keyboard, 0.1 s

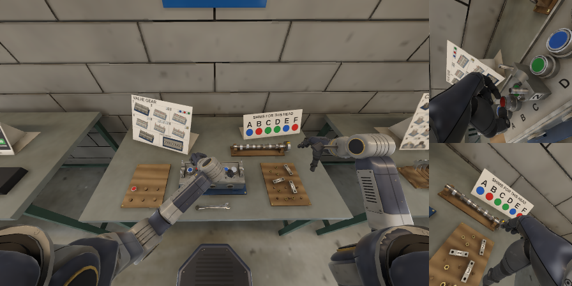R 390 495 355, 0 100 0, 0 0 100, 96, tips 15 -12 123, 21 106 124, 4 106 125, -13 107 122, -28 104 102. L -93 620 372, -48 88 1, 0 2 -100, 9, tips 18 -29 107, 18 -62 108, 7 -44 68, -10 -42 60, -21 -40 54. Base. Head 0 49. Camera 742, 0 75 66, 100 0 0

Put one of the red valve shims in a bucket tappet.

L> f2 x3
